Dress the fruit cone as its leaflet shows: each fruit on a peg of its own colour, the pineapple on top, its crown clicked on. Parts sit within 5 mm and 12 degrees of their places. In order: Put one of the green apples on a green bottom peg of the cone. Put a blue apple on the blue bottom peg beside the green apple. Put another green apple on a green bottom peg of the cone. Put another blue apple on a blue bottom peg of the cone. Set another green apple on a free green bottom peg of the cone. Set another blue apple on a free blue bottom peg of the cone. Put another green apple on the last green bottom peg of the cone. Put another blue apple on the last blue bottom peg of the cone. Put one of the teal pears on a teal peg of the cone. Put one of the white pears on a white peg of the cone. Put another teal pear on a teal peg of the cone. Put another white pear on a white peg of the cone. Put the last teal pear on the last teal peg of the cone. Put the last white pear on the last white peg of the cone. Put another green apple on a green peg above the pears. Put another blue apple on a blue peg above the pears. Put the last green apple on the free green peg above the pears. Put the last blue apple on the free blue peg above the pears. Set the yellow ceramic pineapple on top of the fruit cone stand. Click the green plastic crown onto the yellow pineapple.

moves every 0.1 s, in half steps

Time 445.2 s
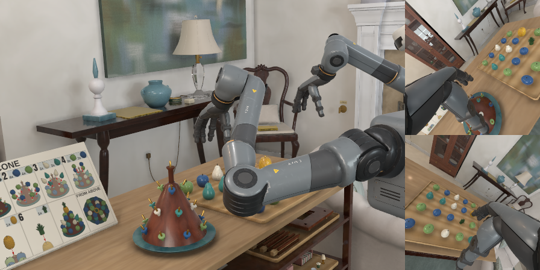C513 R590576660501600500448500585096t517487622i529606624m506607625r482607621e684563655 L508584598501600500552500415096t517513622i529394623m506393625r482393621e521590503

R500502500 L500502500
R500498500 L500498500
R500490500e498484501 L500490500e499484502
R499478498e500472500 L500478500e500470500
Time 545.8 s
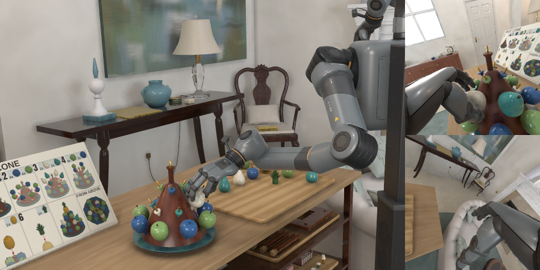C513 R655533725501600500496500600096t517487622i529606623m506607625r482607621e735520675 L494623590453588507560526576057t517491624i527417625m506417625r487459560e593578541

L519438503501498496500i500498500r500500505e503482487
L522422515498504492500e492482486
L533452547497506488500e474506503
L543492580495508489500r500500501e460532523
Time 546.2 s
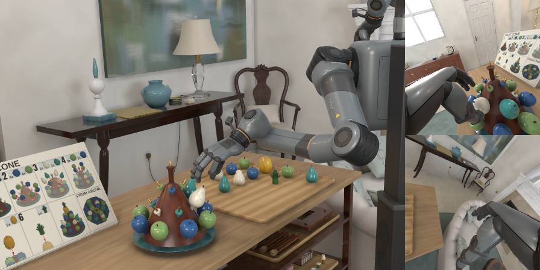C513 R655533724501600500495500600096t517487622i529606623m506607625r482607621e735520675 L500609594458591507562523575062t517493624i527414625m506414625r487460566e591576540

L548514595495508489500e454548537
L549520599497508488500e451554548
L547520599497508488500e447556559
L544520598496508486500e448556571
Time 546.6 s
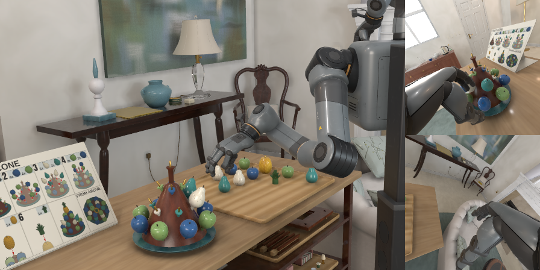C513 R655533725501600500496500600096t517487622i529606623m506607625r482607621e735520675 L511612616466594506568520571062t517493624i527414625m506414625r487460567e581588550

L536520600496508486500e459562589
L529520604497508488500e476566606
L522520608497508488500e506568625
L514518608496508486500e526560638
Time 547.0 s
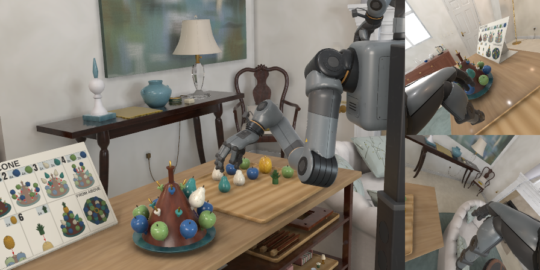C513 R655533724501600500496500600096t517487622i529606623m506607625r482607621e735520675 L519616638475597505574515566062t517493624i527414625m506414625r487460567e577602572

L505518608496508486500e521544635
L497520608497508488500e506526627
L489520608497508490500e491512616
L485518607497508488500
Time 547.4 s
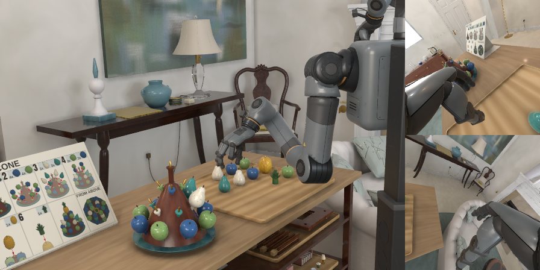C513 R656533725501600500496500600096t517487622i529606623m506607625r482607621e735520675 L520620662485599503579510561062t517493624i527414625m506414625r487460567e580608600

L480518606497508488500
L480524604497508490500
L483544593499508488500
L484562574499508488500
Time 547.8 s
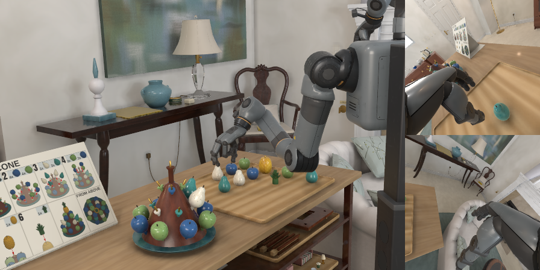C513 R655533725501600500496500600096t517487622i529606623m506607625r482607621e735520675 L517627685495600500583504556062t517493624i527414625m506414625r487460567e575606621

L490564542497508490500
L496554516500506494500
L499534502501502498500
L499514498
